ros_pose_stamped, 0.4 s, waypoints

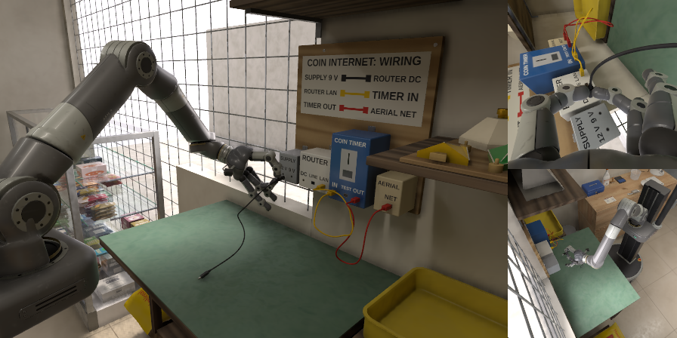R 737 -146 1050, 28 -89 -37, 10 41 -91, 4, tips 0 -17 159, 30 95 176, 0 10 161, -30 95 176. Camera -170 -693 1384, 79 55 -27, 58 -82 0
pose: {position: {x: 0.7372, y: -0.1463, z: 1.0500}, orientation: {x: -0.035, y: 0.826, z: -0.542, w: 0.148}}
gripper: {position: 0.0035}
thumb: {thumb_x: 0.0000, thumb_y: -0.0173, thumb_z: 0.1589}
index: {index_x: 0.0303, index_y: 0.0947, index_z: 0.1762}
middle: {middle_x: 0.0000, middle_y: 0.0095, middle_z: 0.1608}
ring: {ring_x: -0.0303, ring_y: 0.0949, ring_z: 0.1761}

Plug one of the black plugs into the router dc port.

pose: {position: {x: 0.7500, y: -0.1743, z: 1.0340}, orientation: {x: -0.036, y: 0.827, z: -0.540, w: 0.152}}
gripper: {position: 0.0003}
thumb: {thumb_x: 0.0000, thumb_y: 0.0024, thumb_z: 0.1444}
index: {index_x: 0.0303, index_y: 0.0948, index_z: 0.1762}
middle: {middle_x: 0.0000, middle_y: -0.0194, middle_z: 0.1391}
ring: {ring_x: -0.0303, ring_y: 0.0943, ring_z: 0.1761}
